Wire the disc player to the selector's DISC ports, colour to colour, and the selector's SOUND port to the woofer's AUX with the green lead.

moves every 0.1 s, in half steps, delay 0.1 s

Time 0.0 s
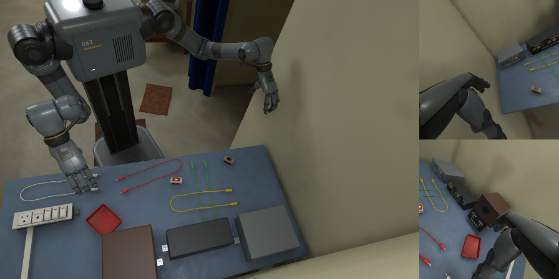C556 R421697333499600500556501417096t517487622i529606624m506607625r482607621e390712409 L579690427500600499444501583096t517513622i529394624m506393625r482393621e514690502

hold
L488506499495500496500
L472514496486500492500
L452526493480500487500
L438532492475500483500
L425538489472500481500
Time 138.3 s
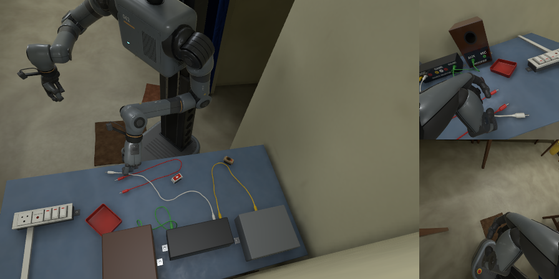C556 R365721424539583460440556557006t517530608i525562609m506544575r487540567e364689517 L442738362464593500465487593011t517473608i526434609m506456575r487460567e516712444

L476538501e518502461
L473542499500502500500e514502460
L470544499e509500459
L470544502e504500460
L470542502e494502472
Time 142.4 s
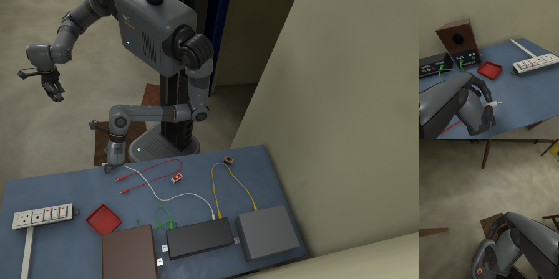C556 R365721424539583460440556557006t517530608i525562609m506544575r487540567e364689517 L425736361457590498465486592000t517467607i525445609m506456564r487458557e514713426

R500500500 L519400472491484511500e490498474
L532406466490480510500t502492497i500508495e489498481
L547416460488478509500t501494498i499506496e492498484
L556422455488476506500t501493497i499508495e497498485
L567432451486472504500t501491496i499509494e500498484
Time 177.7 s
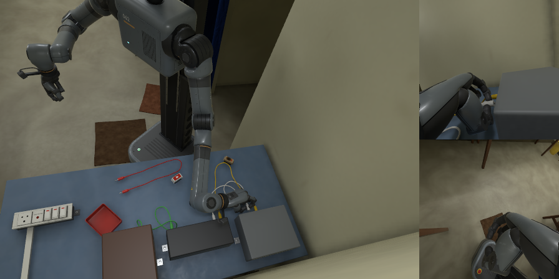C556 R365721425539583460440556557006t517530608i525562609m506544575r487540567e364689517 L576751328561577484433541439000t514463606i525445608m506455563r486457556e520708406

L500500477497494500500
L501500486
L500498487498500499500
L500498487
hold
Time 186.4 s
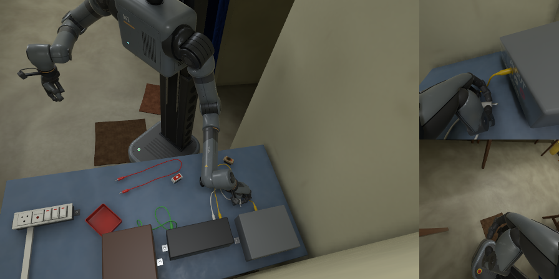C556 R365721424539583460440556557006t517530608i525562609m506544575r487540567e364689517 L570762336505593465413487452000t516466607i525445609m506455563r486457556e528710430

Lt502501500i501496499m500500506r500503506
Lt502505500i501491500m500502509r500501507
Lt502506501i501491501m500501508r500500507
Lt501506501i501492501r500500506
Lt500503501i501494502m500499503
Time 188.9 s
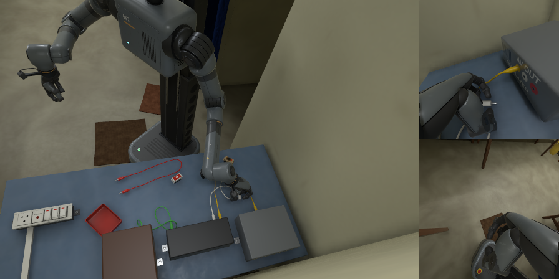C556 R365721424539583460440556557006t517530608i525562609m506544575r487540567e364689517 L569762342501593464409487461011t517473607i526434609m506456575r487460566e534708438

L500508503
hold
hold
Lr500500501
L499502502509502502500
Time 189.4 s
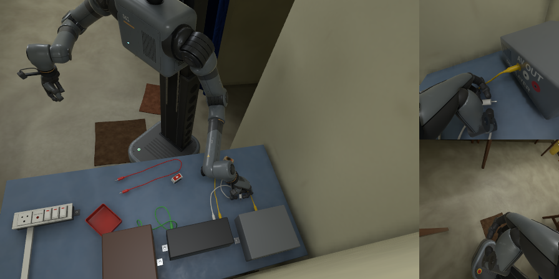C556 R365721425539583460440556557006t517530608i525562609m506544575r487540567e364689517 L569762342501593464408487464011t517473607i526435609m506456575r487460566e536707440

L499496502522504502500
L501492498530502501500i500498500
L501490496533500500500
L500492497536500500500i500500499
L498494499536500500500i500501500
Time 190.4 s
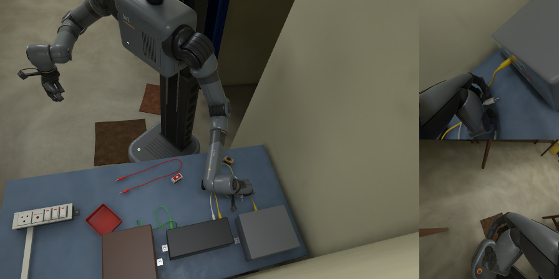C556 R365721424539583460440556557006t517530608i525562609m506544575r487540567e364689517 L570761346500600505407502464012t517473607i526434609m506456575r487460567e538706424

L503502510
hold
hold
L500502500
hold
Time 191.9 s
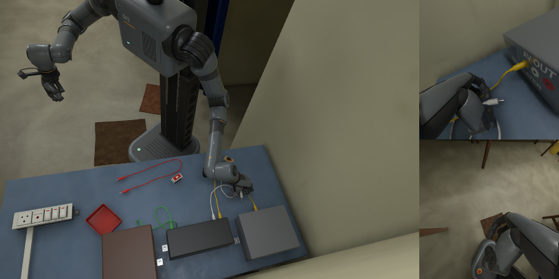C556 R365721424539583460440556557006t517530608i525562609m506544575r487540567e364689517 L571762347500597475408490462005t518469606i525438607m506456572r487460564e536707439

L500506500t500496499i500503499m500500497e510492516
R500500500 L500506500497500500500t499503501i500497502m500500504r500500504e509494505
Li500496503
Li500495504m500500505r500500505
Lt500502501i500495503
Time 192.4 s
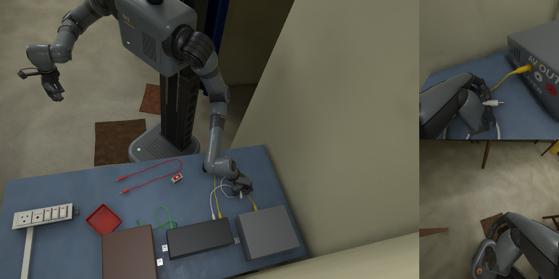C556 R365721425539583460440556557006t517530608i525562609m506544575r487540567e364689517 L571763347501593464408487463004t517468607i525440608m506456573r487460565e537705444

Lt500497501i500500502
Lt500495500i499504500
L502506497t500495500i499505500
Lt500496500i499505500
Lt500501500i500501500
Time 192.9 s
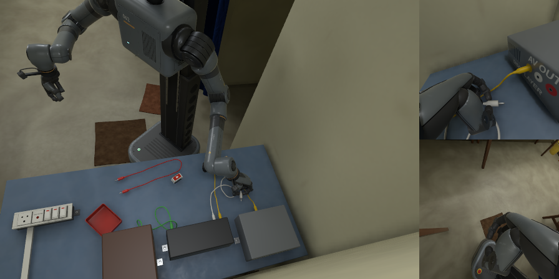C556 R365721425539583460440556557006t517530608i525562609m506544575r487540567e364689517 L571763347502593464408487462001t517466608i525441609m506456575r487460567e538706444

Lt501495497i499506497m500500498r500500498
Lt502489494i499511493m500500497r500500497
L498498499t503485492i499514491
L498490499m500500497r500500497
L498482499m500500497r500500497
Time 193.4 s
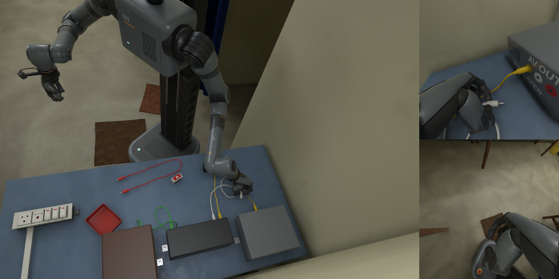C556 R365721424539583460440556557006t517530608i525562609m506544575r487540567e364689517 L571762347501593464408487463000t516464607i525444608m506456572r487460565e538706444

L498474499t502490496i499509495m500500497r500500497
L500468500t502495498i499506498m500500497r500500497
L502466501m500500497r500500497
L502478501m500500497
Lm500500497r500499497
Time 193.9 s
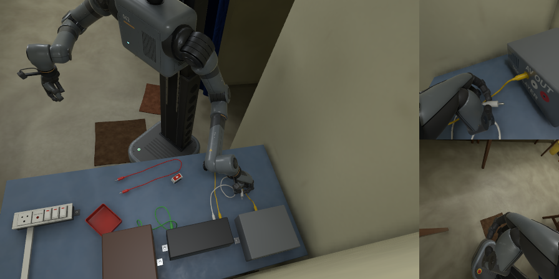C556 R365721424539583460440556557006t517530608i525562609m506544575r487540567e364689517 L571755346501593464408487463000t516465607i525444609m506456568r487460560e538705444

hold
Lm500500497
Lm500499498r500499499
hold
L500498500501498496500
L500496497501494486500
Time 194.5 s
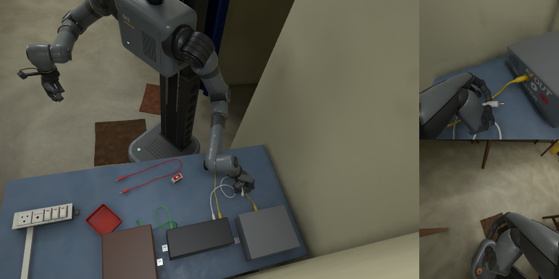C556 R365721424539583460440556557006t517530608i525562609m506544575r487540567e364689517 L571755347501593464408487463000t516465607i525444609m506455563r487458557e538705444

L500494497503490477500
L500494497502488471500
L501494498505486468500e497504475
L501494498506484467500
L501494498506486467500
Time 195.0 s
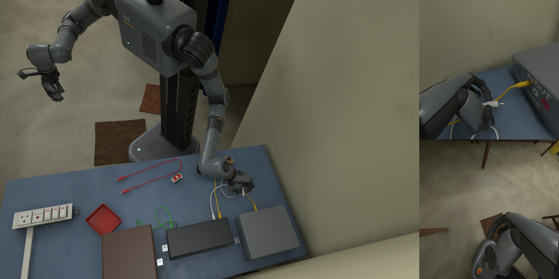C556 R365721424539583460440556557006t517530608i525562609m506544575r487540567e364689517 L572753346523592468411507454000t516465607i525444609m506455563r487458557e537706440

L501496498508486468500
L502496497506486469500
L501498496507488472500e476512466
L501500498507490478500e469514471
L500502500505492484500
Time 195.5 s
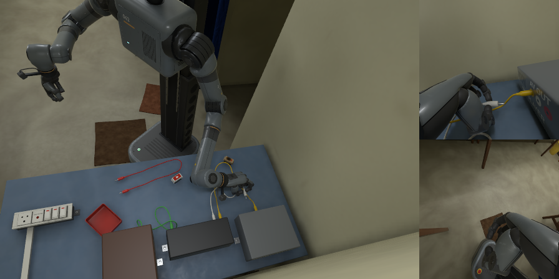C556 R365721424539583460440556557006t517530608i525562609m506544575r487540567e364689517 L574752346553582478424534444000t516465607i525444609m506455563r487458557e533708430

L500502500503494490500e484504485
hold
L500500500501500498500
hold
hold
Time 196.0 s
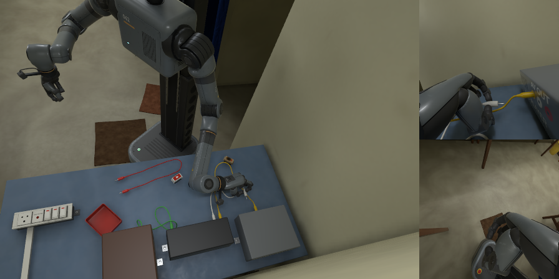C556 R365721424539583460440556557006t517530608i525562609m506544575r487540567e364689517 L574752346561578483430542442000t516465607i525444609m506455563r487458557e530710427

hold
L501500488
L503498477497498500500e483504476
L503498467e473504466
L501500463498496499500e481500460
L505498461e491496457
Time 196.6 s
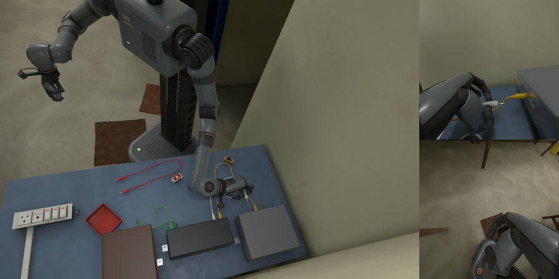C556 R365721424539583460440556557006t517530608i525562609m506544575r487540567e364689517 L574752342560578483430541441000t516465607i525444609m506455563r487458557e527710423

L507498465
L506498469499500502500
L506500477
L504498482
L503498487
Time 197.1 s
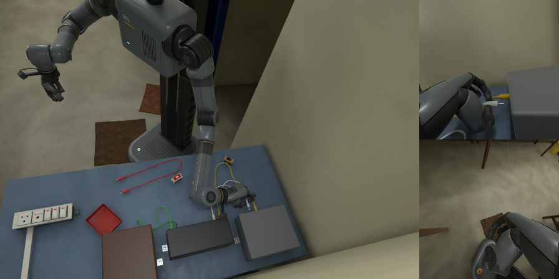C556 R365721424539583460440556557006t517530608i525562609m506544575r487540567e364689517 L576752333561578484431541440000t516465607i525444609m506455563r487458557e525709413

L502500494
hold
L500500500
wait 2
L500500497
L501500496
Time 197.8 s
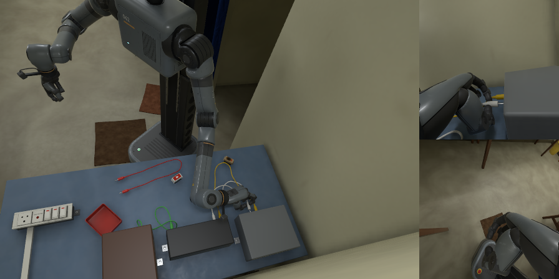C556 R365721424539583460440556557006t517530608i525562609m506544575r487540567e364689517 L576751331561578484431541440000t516465607i525444609m506455563r487458557e525708411

L502500494
L502500494
L502500494
L501500496
L501500496
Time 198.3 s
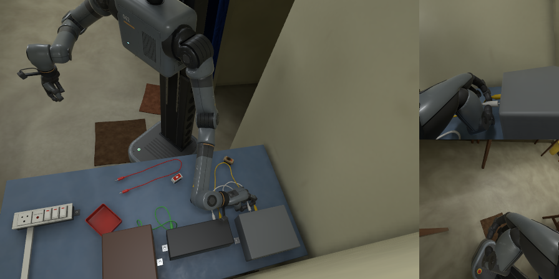C556 R365721424539583460440556557006t517530608i525562609m506544575r487540567e364689517 L577752330561578484431541440000t516465607i525444609m506455563r487458557e525708410

L501500496t502493497i500506496r500499499
L501500496t502492496i499508495
Lt503490496i500509495r500499500
Lt503489495i499510494
Lt504487494i499512493
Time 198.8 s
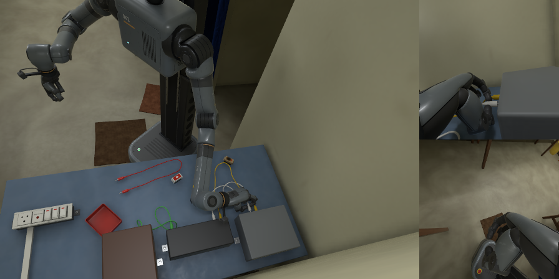C556 R365721425539583460440556557006t517530608i525562609m506544575r487540567e364689517 L577751330561578484431541440000t516464607i525444608m506455563r486457556e525708409

L500500497t504486493i499513492
hold
Lt505484492i499515490
L501500493498498499500t505482490i499517488
L501500488t505482489i498518487
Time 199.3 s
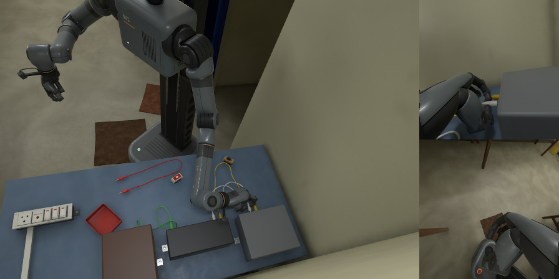C556 R365721425539583460440556557006t517530608i525562609m506544575r487540567e364689517 L577751329561578484431541440000t515463607i525444609m506455563r486457557e525708409

L501500486498496499500
L500502484496494499500
L499502482494494498500
L500502484496494499500
L498500483496494499500
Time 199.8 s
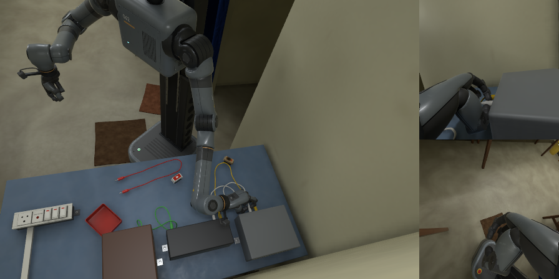C556 R365721425539583460440556557006t517530608i525562609m506544575r487540567e364689517 L578752328563576485436540435000t513462606i525444608m506455563r486457557e523707405

L499500482496494499500
L499502482
L499502482t509485491
hold
hold
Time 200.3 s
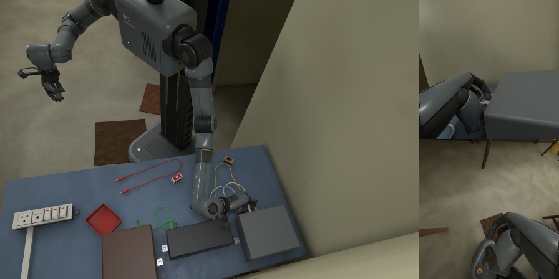C556 R365721425539583460440556557006t517530608i525562609m506544575r487540567e364689517 L578752327564576486439539431000t512461605i525444608m506455563r486457557e522705401

L498498483503498502500
L496496482509494505500
L496498479503492502500
L498500480492492497500
L499504482482502494500
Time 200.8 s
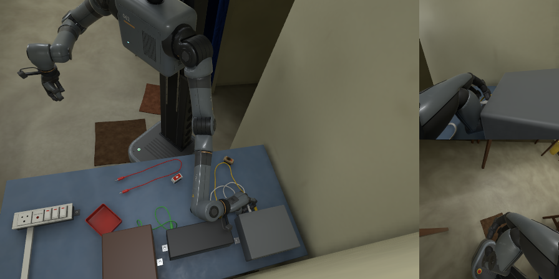C556 R365721425539583460440556557006t517530608i525562609m506544575r487540567e364689517 L577752326563577491442539429000t512460605i525444608m506455563r486457557e521704398

L502508484481514492500
L504504485495524496500
L506500487510524503500
L502496484521508506500
L498496483521494506500
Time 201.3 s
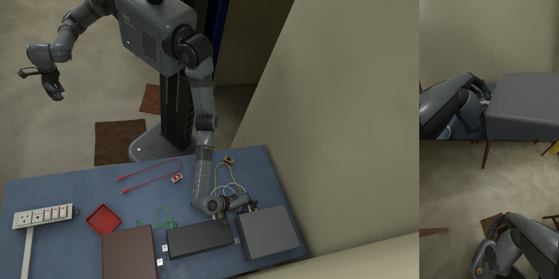C556 R365721425539583460440556557006t517530608i525562609m506544575r487540567e364689517 L578752326563575480434538435000t512461605i525444608m506455563r486457557e523706404

L498498483506490502500
L498502486491494498500
R501500496 L498502486490498497500
hold
R500500497 L498500486
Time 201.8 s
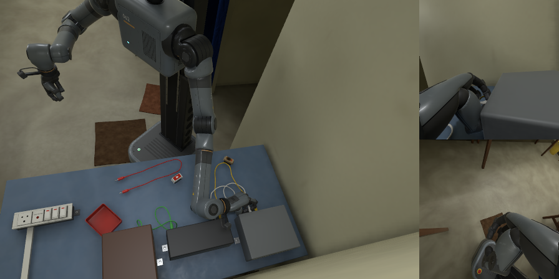C556 R365721425539583460440556557006t517530608i525562609m506544575r487540567e364689517 L578752325564576485438538431000t512460605i525444608m506455563r486457557e522705400

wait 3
R501502496 L500500484t508485492
hold
L499500482
R501500496
hold
hold
